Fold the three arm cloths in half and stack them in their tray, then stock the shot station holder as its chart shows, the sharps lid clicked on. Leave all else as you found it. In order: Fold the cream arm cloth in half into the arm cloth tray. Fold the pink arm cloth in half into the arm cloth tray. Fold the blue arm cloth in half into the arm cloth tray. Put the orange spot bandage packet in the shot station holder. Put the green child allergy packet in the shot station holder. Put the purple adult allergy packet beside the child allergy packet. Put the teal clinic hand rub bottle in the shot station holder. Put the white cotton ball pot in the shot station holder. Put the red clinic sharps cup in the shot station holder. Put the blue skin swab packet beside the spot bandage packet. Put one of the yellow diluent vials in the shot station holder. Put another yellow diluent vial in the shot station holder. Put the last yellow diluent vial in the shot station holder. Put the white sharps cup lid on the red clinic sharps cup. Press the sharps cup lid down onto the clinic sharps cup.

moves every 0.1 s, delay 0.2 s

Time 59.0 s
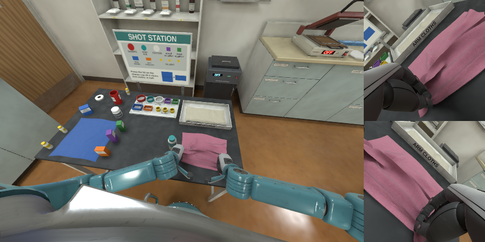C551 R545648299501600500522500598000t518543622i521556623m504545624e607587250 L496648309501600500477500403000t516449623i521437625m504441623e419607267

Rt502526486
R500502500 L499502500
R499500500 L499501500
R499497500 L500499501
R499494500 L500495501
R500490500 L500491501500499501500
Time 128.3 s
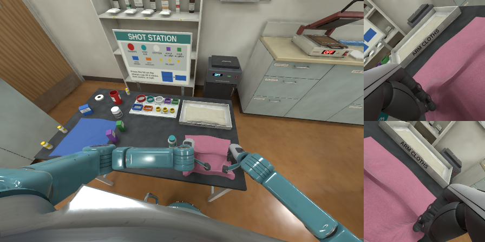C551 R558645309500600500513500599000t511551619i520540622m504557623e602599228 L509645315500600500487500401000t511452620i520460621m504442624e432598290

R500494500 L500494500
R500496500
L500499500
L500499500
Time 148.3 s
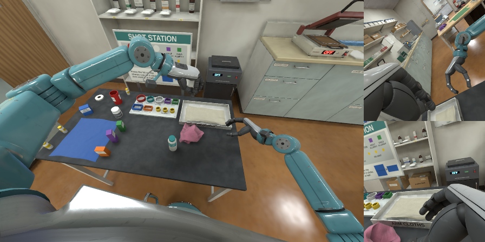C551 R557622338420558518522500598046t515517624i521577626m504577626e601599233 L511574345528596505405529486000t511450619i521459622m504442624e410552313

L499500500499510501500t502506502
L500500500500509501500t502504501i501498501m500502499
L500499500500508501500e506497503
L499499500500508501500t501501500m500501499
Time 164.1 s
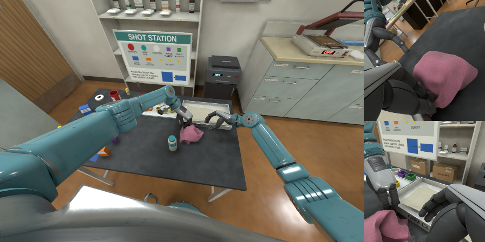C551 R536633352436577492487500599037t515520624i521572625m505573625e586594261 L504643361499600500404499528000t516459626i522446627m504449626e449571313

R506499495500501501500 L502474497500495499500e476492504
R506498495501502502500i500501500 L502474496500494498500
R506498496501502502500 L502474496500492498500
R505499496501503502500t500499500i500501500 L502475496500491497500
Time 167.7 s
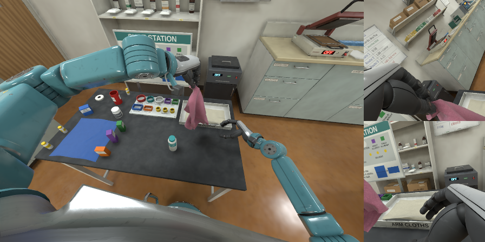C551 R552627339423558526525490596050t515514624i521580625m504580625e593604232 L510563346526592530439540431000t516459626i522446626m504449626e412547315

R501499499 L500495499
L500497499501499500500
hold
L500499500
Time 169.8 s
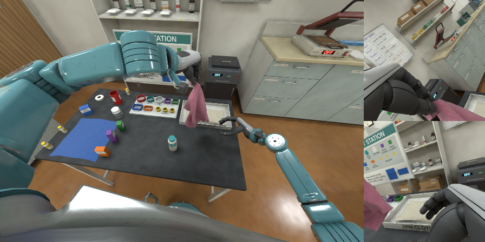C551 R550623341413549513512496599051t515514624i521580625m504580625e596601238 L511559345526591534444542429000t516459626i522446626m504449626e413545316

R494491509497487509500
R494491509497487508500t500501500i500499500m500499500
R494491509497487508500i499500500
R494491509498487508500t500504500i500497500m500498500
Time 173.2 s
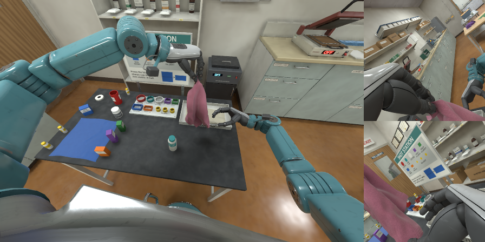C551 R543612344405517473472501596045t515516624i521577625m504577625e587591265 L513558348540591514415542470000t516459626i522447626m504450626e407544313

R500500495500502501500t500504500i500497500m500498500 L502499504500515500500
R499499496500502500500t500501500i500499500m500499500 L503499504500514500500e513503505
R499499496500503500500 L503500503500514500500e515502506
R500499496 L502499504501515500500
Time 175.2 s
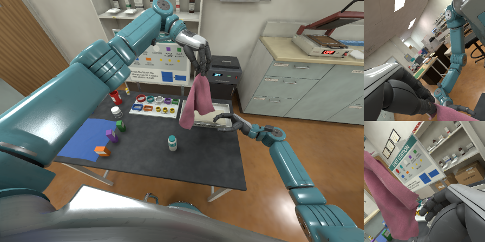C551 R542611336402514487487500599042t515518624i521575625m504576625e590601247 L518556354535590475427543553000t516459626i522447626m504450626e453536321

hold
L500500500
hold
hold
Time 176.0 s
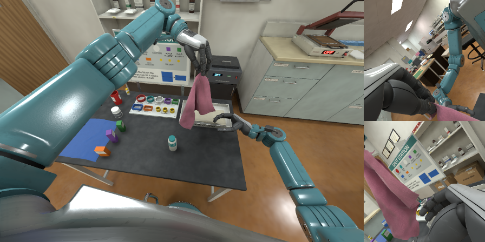C551 R542611336402514487487500599042t515518624i521575625m504576625e590601247 L518556354534591475428542555000t516459626i522447626m504450626e459533319

hold
hold
hold
hold
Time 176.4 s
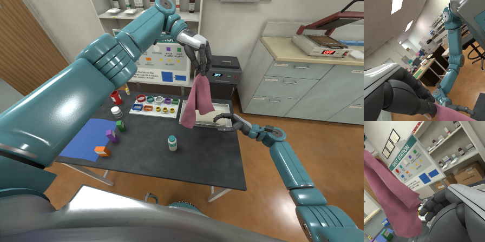C551 R542611336402514487487500599042t515518624i521575625m504576625e590601247 L518556354534591475428542555000t516459626i522447626m504450626e459533319

hold
hold
hold
hold
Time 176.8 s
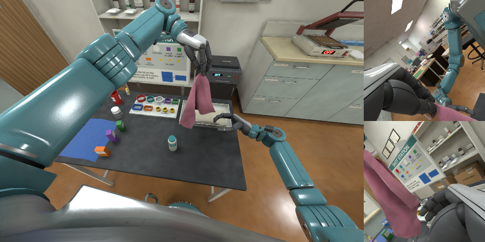C551 R542611336402514487487500599042t515518624i521575625m504576625e590601247 L518556354534591475428542555000t516459626i522447626m504450626e459533319

hold
hold
hold
hold
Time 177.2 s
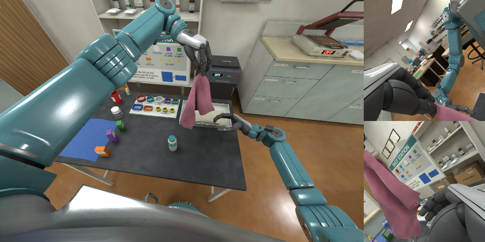C551 R542611336402514487487500599042t515518624i521575625m504576625e590601247 L518556354534591475428542555000t516459626i522447626m504450626e459533319

hold
hold
hold
hold
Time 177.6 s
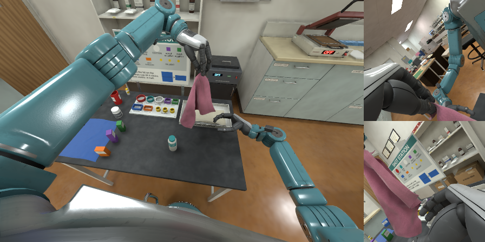C551 R542611336402514487487500599042t515518624i521575625m504576625e590601247 L518556354534591475428542555000t516459626i522447626m504450626e459533319

hold
hold
hold
hold
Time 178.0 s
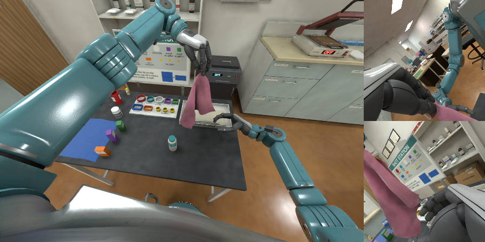C551 R542611336402514487487500599042t515518624i521575625m504576625e590601247 L518556354534591475428542555000t516459626i522447626m504450626e459533319

hold
R501497502500501499500m500499500
R501494504500502498500
R503488509500503495500
R504483513501504493500
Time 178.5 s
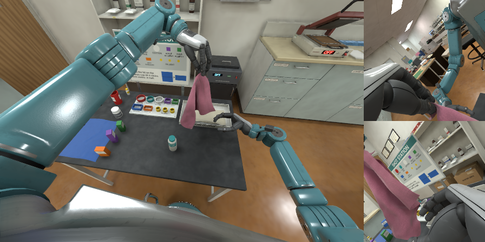C551 R542610336402514487487500599042t515518624i521575625m504576625e590601247 L518556354534591475428542555000t516459626i522447626m504450626e459533319

R505478518501505491500t500504500i500497500m500499500
R505476519501505489500t500501500i500499500
R505476519501505490500
R504480516501505491500
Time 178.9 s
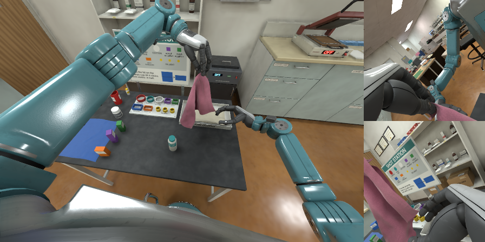C551 R543603343404526494494500600039t515520624i521574625m504574625e594598249 L518556354534591475428542555000t516459626i522447626m504450626e459533319

R503486511500504494500
R502491506500502496500
R501496503
hold
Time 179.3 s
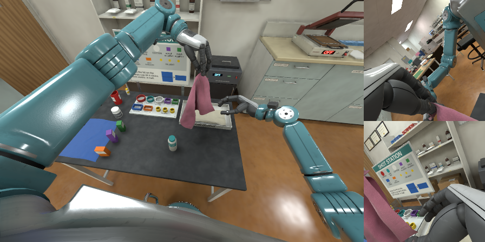C551 R545596349407537500500500600039t515519624i521574625m504574625e598593254 L518556354534591475428542555000t516459626i522447626m504450626e459533319

hold
hold
hold
hold
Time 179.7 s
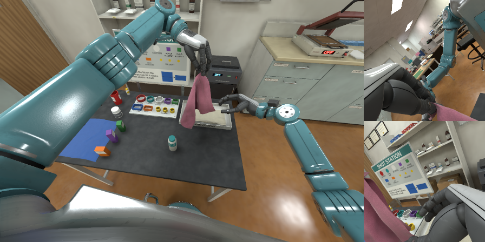C551 R545595349407537500500500600039t515519624i521574625m504574625e599592254 L518556354534591475428542555000t516459626i522447626m504450626e459533319

hold
hold
hold
hold
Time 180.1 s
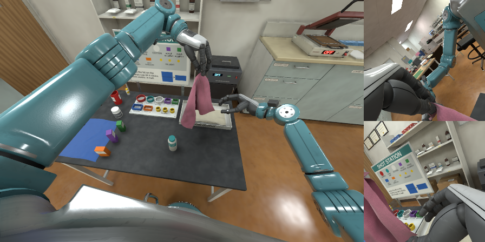C551 R545595349407537500500500600039t515519624i521574625m504574625e599592254 L518556354534591475428542555000t516459626i522447626m504450626e459533319

hold
hold
hold
hold
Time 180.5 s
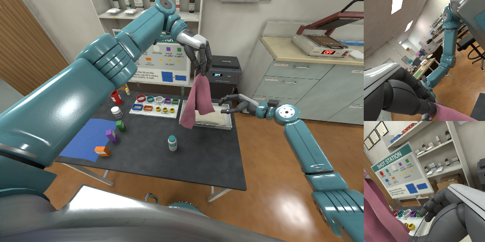C551 R545595349407537500500500600039t515519624i521574625m504574625e599592254 L518556354534591475428542555000t516459626i522447626m504450626e459533319

hold
hold
hold
hold
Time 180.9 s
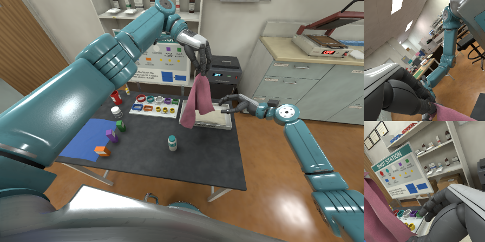C551 R545595349407537500500500600039t515519624i521574625m504574625e599592254 L518556354534591475428542555000t516459626i522447626m504450626e459533319

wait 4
R498501500
R494502500
R489504499t500501500i500499500
R485505499t500499500i501500500
R483506499t500504500i500497500m500499500
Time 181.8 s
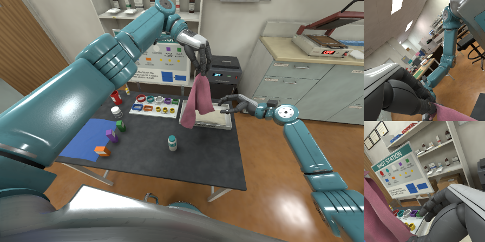C551 R544596349407537500500500600039t515519624i521574625m504574625e598592254 L518556354534591475428542555000t516459626i522447626m504450626e459533319

R484505500t500500501i499500500m501500500
R488504500t500501500i499500500m500499500
R492503500t500499500i500501500
hold
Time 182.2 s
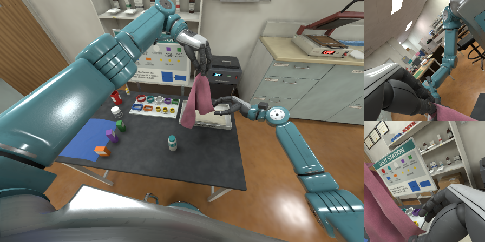C551 R538598349407537500500500600037t515521625i521572625m504573625e595594255 L518556354534591475428542555000t516459626i522447626m504450626e459533319

hold
hold
R500500500t500505500i500495500m500495500
hold
Rt500505500i500495500m500495500
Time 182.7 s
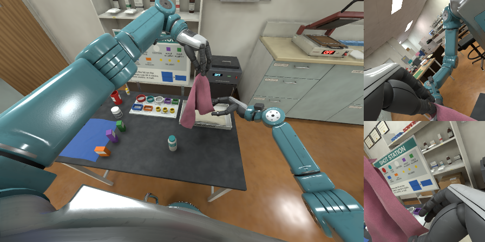C551 R536599349407537500500500600038t515520625i521573625m504573625e594594255 L518556354534591475428542555000t516459626i522447626m504450626e459533319

Rt500505500i500495500m500495500
Rt500505500i500495500m500495500
Rt500505500i500495500m500495500
Rt500505500i500495500m500495500
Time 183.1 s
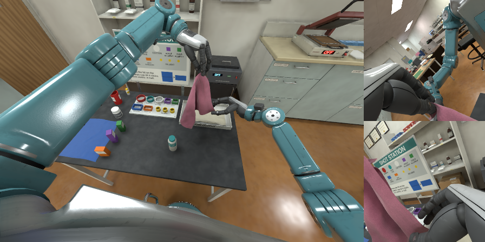C551 R536599349407537500500500600025t515526625i521567625m504566625e594594255 L518556354534591475428542555000t516459626i522447626m504450626e459533319

Rt500504500i500495500m500495500
Rt500505500i500495500m500495500
Rt500505500i500495500m500495500
Rt500505500i500495500m500495500
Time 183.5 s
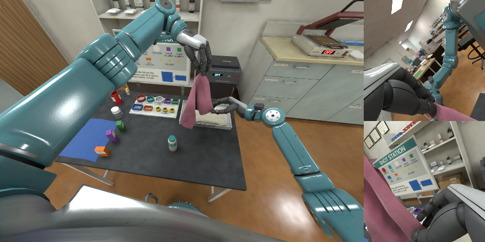C551 R536599349407537500500500600014t515532625i521561625m504561625e594594255 L518556354534591475428542555000t516459626i522447626m504450626e459533319

Rt500505500i500494500m500495500
Rt499505500i500494500m500495500
Rt499505500i500494499m500495500
Rt500507499i500493498m500494499
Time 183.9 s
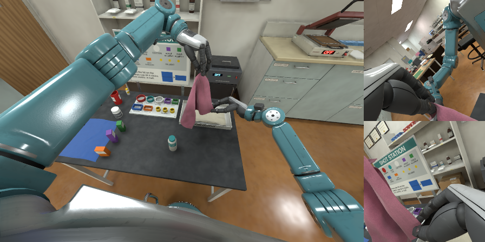C551 R536599349407537500500500600001t516538625i521555626m504554626e594594255 L518556354534591475428542555000t516459626i522447626m504450626e459533319

Rt500506499i500497499m500498499
Rt500509497i499494498m500497498
Rt500513496i499491497m501496498
Rt500514495i499490496
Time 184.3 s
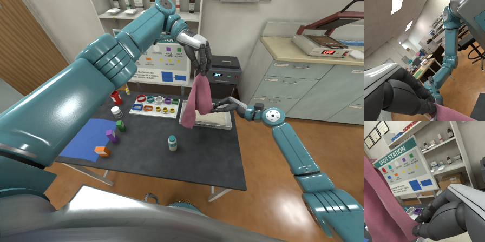C551 R536599349407537500500500600000t516539626i521551626m504550626e594594255 L518556354534591475428542555000t516459626i522447626m504450626e459533319

hold
Rm500496498
hold
hold
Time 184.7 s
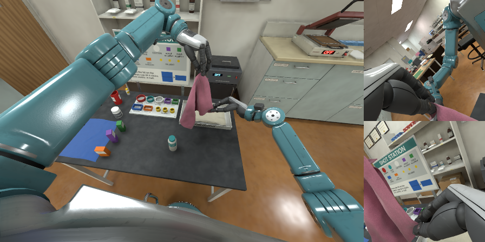C551 R536599349407537500500500600000t516540625i521551626m505550626e594594255 L518556354534591475428542555000t516459626i522447626m504450626e459533319

hold
hold
hold
hold
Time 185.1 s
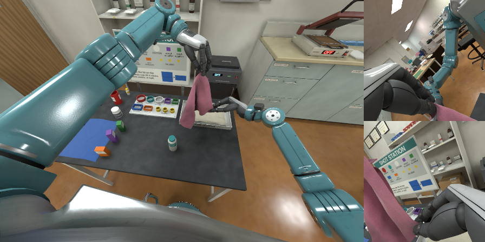C551 R536599349407537500500500600000t516540625i521552626m504549625e594594255 L518556354534591475428542555000t516459626i522447626m504450626e459533319

hold
hold
hold
hold
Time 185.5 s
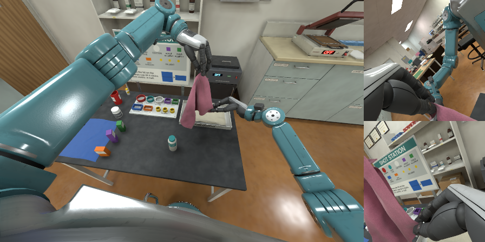C551 R536599349407537500500500600000t516540625i521552626m504549625e594594255 L518556354534591475428542555000t516459626i522447626m504450626e459533319

R500499500
R500498500500501499500 L499500500499499501500
R500497499501501498500 L498501500499497501500
R501496499501501498500 L497502500499495501500
R501495498500501497500 L496502500499494501500
R501493498500502496500 L496502499499493502500
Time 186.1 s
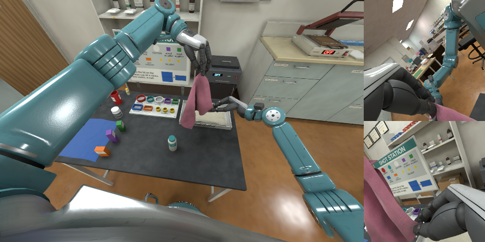C551 R536598349408538501500499600000t516540625i521552626m504549625e595594254 L518557354534591475427542553000t516459626i522447626m504450626e457535320

R501492498501502495500 L495503498498491503500
R501491497502502494500 L494504498498489503500e468510501
R501490497501502494500 L493504498498488503500
R502489497501503493500 L492504498498487503500
